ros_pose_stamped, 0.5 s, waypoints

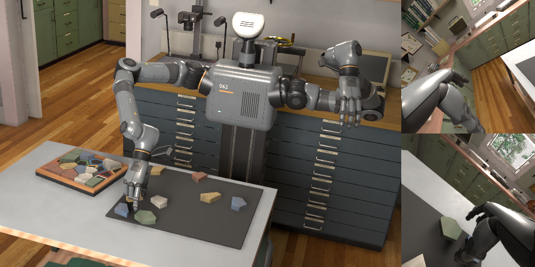R 657 -203 72, 3 0 -100, 100 2 3, 50, tips 16 1 124, 28 92 125, 6 44 75, -13 41 66. L 371 402 384, 0 0 -100, -96 -29 0, 96, tips 17 13 122, 29 -106 123, 6 -107 125, -18 -107 121. Base. Camera 1947 373 990, -87 -25 -42, -30 95 6
right_pose: {position: {x: 0.6571, y: -0.2035, z: 0.0715}, orientation: {x: 0.701, y: 0.713, z: 0.008, w: 0.010}}
right_gripper: {position: 0.0501}
right_thumb: {thumb_x: 0.0164, thumb_y: 0.0010, thumb_z: 0.1238}
right_index: {index_x: 0.0276, index_y: 0.0915, index_z: 0.1250}
right_middle: {middle_x: 0.0056, middle_y: 0.0436, middle_z: 0.0748}
right_ring: {ring_x: -0.0132, ring_y: 0.0407, ring_z: 0.0661}
left_pose: {position: {x: 0.3708, y: 0.4015, z: 0.3836}, orientation: {x: 0.803, y: -0.595, z: 0.000, w: 0.000}}
left_gripper: {position: 0.0960}
left_thumb: {thumb_x: 0.0169, thumb_y: 0.0127, thumb_z: 0.1220}
left_index: {index_x: 0.0291, index_y: -0.1060, index_z: 0.1235}
left_middle: {middle_x: 0.0056, middle_y: -0.1069, middle_z: 0.1246}
left_ring: {ring_x: -0.0180, ring_y: -0.1070, ring_z: 0.1210}
base: {forward: 0.0000, left: 0.0000, turn_left: 0.000}

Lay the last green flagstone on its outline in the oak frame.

right_pose: {position: {x: 0.6713, y: -0.1715, z: 0.0547}, orientation: {x: 0.683, y: 0.731, z: 0.006, w: 0.006}}
right_gripper: {position: 0.0499}
right_thumb: {thumb_x: 0.0167, thumb_y: 0.0015, thumb_z: 0.1238}
right_index: {index_x: 0.0279, index_y: 0.0917, index_z: 0.1250}
right_middle: {middle_x: 0.0056, middle_y: 0.0437, middle_z: 0.0742}
right_ring: {ring_x: -0.0132, ring_y: 0.0407, ring_z: 0.0662}
left_pose: {position: {x: 0.3704, y: 0.4011, z: 0.3840}, orientation: {x: 0.803, y: -0.595, z: 0.000, w: 0.000}}
